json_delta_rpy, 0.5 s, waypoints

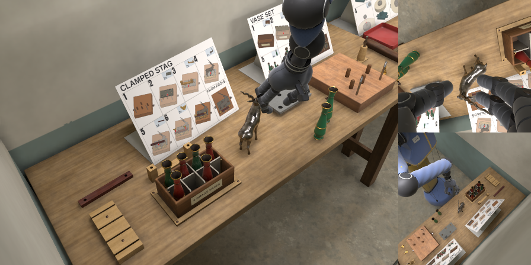R 591 -222 1075, 27 -21 -94, 66 75 2, 37, tips 0 -30 176, 15 29 178, -15 29 178. Base. Camera 280 539 1748, 45 -56 -70, -81 -58 -5

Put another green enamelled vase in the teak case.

{"arm": {"position": {"x": -53.5, "y": -187.4, "z": -35.4}, "rotation": {"roll": -1.2, "pitch": -0.6, "yaw": 4.8}, "thumb": {"thumb_x": 0.0, "thumb_y": -0.1, "thumb_z": 0.0}, "index": {"index_x": 0.0, "index_y": 0.1, "index_z": -0.1}, "middle": {"middle_x": 0.0, "middle_y": 0.1, "middle_z": -0.1}}}
